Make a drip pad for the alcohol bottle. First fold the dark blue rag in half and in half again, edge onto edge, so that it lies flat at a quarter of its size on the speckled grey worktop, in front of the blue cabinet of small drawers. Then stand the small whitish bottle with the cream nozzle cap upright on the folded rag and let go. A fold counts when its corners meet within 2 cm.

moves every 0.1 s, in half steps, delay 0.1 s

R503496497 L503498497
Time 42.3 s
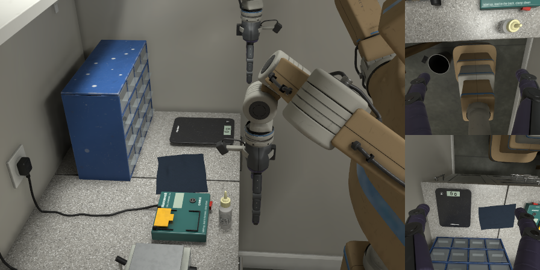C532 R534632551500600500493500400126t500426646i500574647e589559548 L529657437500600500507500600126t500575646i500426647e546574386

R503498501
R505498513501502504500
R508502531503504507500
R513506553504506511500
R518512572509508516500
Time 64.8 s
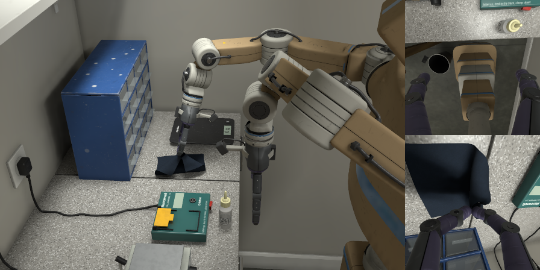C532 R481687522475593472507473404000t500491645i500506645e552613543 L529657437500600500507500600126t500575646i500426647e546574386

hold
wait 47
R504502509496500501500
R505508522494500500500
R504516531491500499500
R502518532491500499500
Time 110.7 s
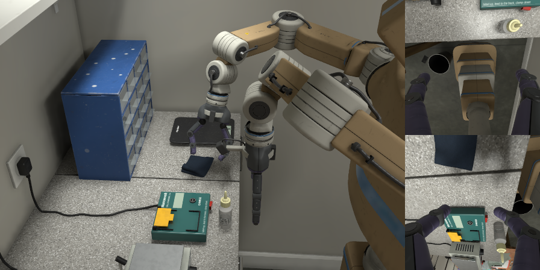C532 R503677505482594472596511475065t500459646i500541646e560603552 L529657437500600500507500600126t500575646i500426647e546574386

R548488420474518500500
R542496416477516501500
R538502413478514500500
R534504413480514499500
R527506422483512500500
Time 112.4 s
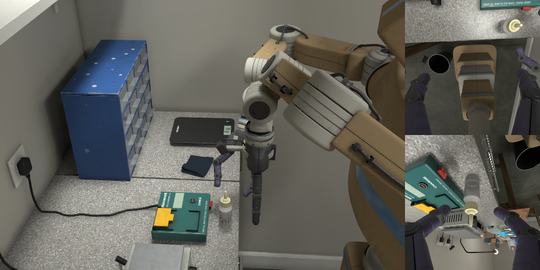C532 R518678470472582450588500452066t500459646i500541646e560613553 L529657437500600500507500600126t500575646i500426647e546574386

R501498497
hold
hold
R499508492t500503500i500496500
R495522483t500506499i500491499
R491532478t500502500i500497500
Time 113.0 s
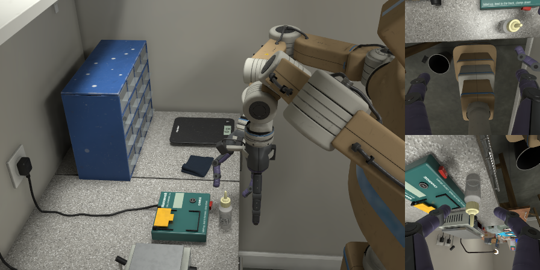C532 R517679469472582450588500452065t500459646i500540646e559614553 L529657437500600500507500600126t500575646i500426647e546574386

R490536476t500506499i500492499
R490534476t500501500i500498500e485520480
R492530480t500505500i500492500e484514476
R494522485t500500501i500500501
R498512490t500505500i500494500
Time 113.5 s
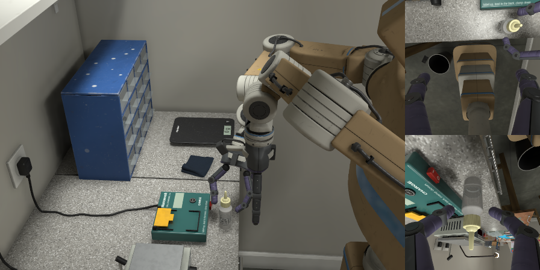C532 R514689464473582450588500452051t500465645i500532646e555619547 L529658437500600500507500600126t500575646i500426647e546574386

R500504494t500500501i500501500
Rt500502500i500501500
hold
Rt500505500i500496501
Rt500505500i500496500
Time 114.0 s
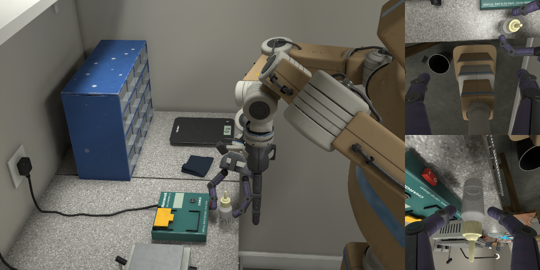C532 R514691462473582450588500452046t500468646i500531646e555620546 L529657437500600500507500600126t500575646i500426647e546575386

Rt500505500i500495500
Rt500505500i500495500
Rt500505500i500495500
Rt500505500i500495500
Rt500505500i500498500
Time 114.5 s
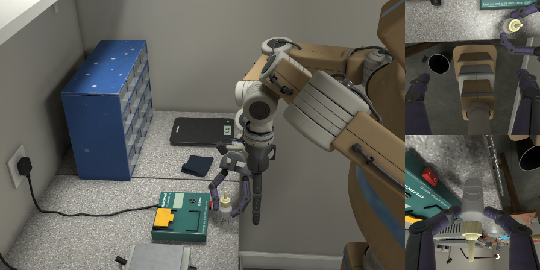C532 R514691462472582450588500452032t500476646i500524647e555620546 L529657437500600500507500600126t500575646i500426647e546575386

Rt500504498i500494498
Rt500507497i500488496
Rt500510496i500482494
hold
Rt500511497
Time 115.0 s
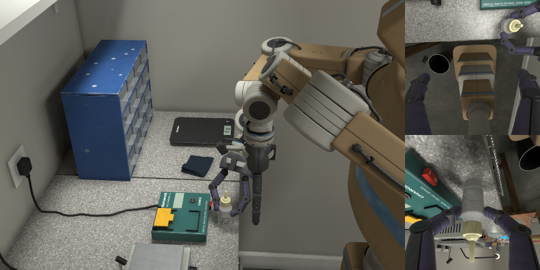C532 R514691463472582450588500452029t500477646i500523646e555620546 L529657437500600500507500600126t500575646i500426647e546575386

hold
hold
R504488499
R504478499
R502462506
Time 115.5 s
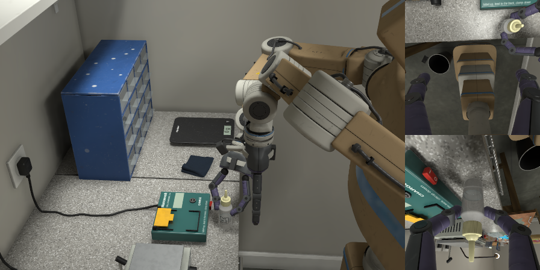C532 R514689463472582450588500452029t500477646i500523646e555620546 L529657437500600500507500600126t500575646i500426647e546575386

R503450514
R503444533
R500446554e530462537
R496454577
R492466592
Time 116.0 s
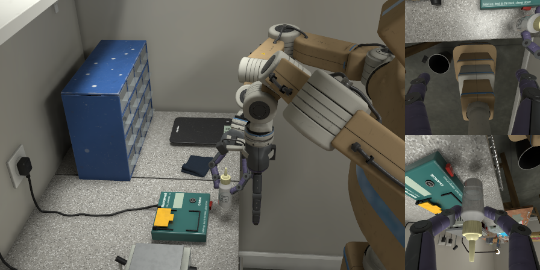C532 R513677472472582450588501452029t500477646i500523646e559612552 L529657437500600500507500600126t500575646i500426647e546574386

R484484595
R476492591
R469498588
R465498590
R464500588
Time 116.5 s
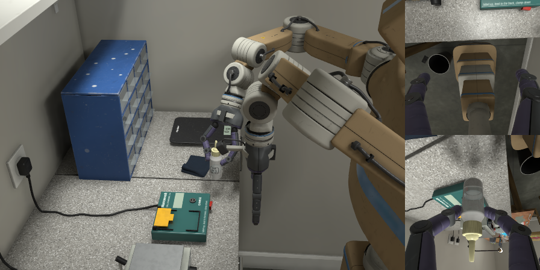C532 R507674497473582449588500452029t500477646i500523646e571610563 L529658437500600500507500600126t500575646i500426647e546574386

R464502588 L503498497
R466512583
R470520577
R474524564
R479526554
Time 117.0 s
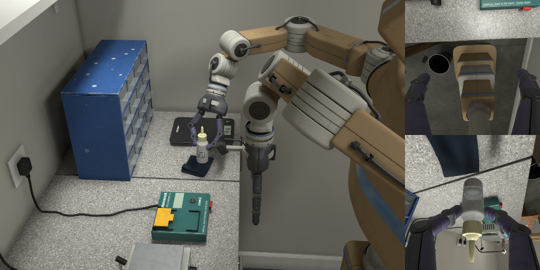C532 R497678520473582449588500452029t500477646i500523646e572610564 L529658437500600500507500600126t500575646i500426647e546574386

R485520538
R491514525
R496506512
hold
hold
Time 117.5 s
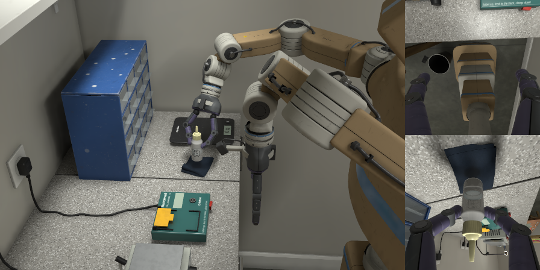C532 R494683528473582449588500452029t500477646i500523646e568612561 L529658437500600500507500600126t500575646i500426647e546574386

hold
hold
R503506497
R503516497
R503520497
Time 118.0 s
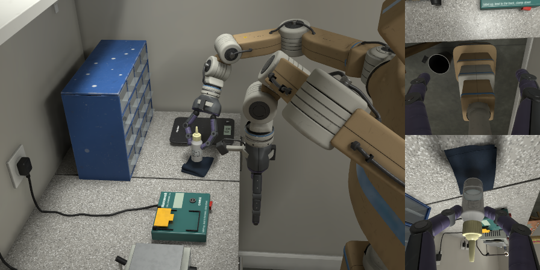C532 R494684528473582450588500452029t500477646i500523646e568612561 L529658437500600500507500600126t500575646i500426647e546574386

R504518499
R504516499
R503512497
R503508497
R504504499
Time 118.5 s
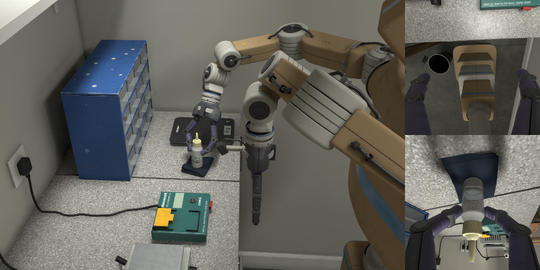C532 R494689528473582450588500452029t500477646i500523646e568615561 L529658437500600500507500600126t500575646i500426647e546574386

R504502499
hold
hold
hold
hold
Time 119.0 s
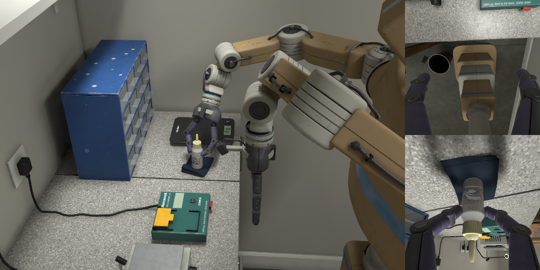C532 R494690528472582450588500452029t500477646i500523646e568615561 L529658437500600500507500600126t500575646i500426647e546574386

hold
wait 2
Rt500505499i500492498
Rt500500499i500499500
Rt500498500i500502500
Rt500496500i500504500
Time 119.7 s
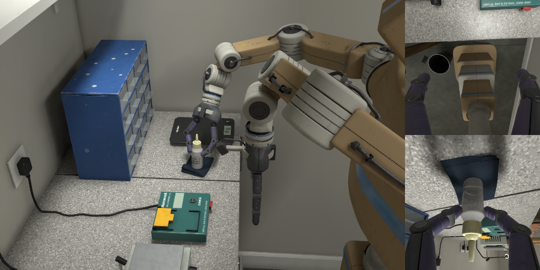C532 R494690528472582450588500452030t500476646i500523646e568615561 L529658437500600500507500600126t500575646i500426647e546574386

Rt500490500i500511500
Rt500490500
Rt500493500i500507500
hold
hold
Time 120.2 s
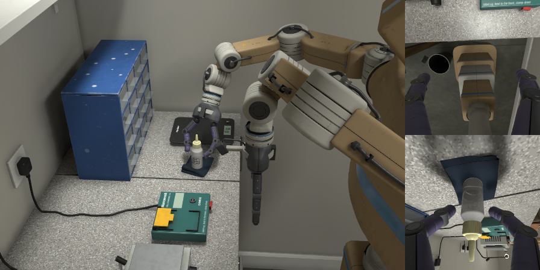C532 R494690528472582450588500452051t500466646i500533647e568615561 L529658437500600500507500600126t500575646i500426647e546574386

hold
R506492498t500488500i500512500
R507486501t500484500i500517500
R510478509i500515500
R513468516t500493500e507478506
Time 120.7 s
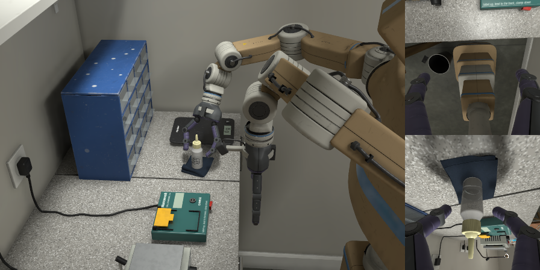C532 R494689529472582450588500452069t500456646i500542647e568615561 L529658437500600500507500600126t500575646i500426647e546574386

R521454520
R531444522
R539436523
R544430523
R543434521
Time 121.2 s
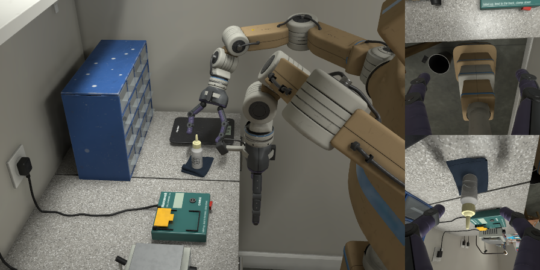C532 R500677535472582450588501452084t500449646i500550647e576608566 L529658437500600500507500600126t500575646i500426647e546574386

R538442519
R529454514
R521466509
R514480503
R508490499
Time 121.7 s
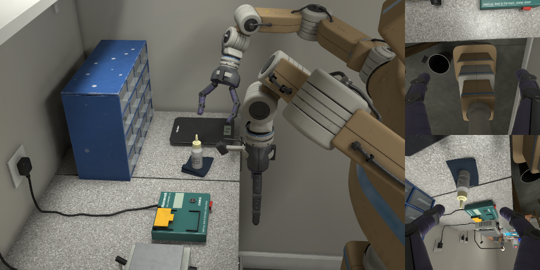C532 R508664540472582450588501452084t500449646i500550647e584603570 L529658437500600500507500600126t500575646i500426647e546574386

hold
hold
hold
hold
hold
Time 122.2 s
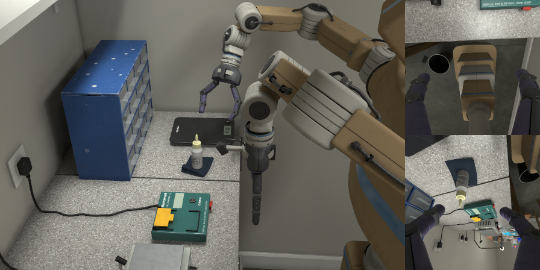C532 R509663540472582450588500452084t500449646i500550647e584603570 L529658437500600500507500600126t500575646i500426647e546574386

hold
hold
hold
hold
hold
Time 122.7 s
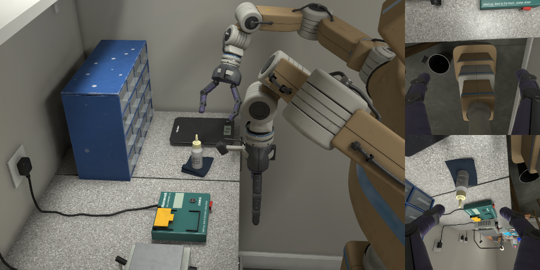C532 R509663540472582450588500452084t500449646i500550647e584603570 L529658437500600500507500600126t500575646i500426647e546574386

done
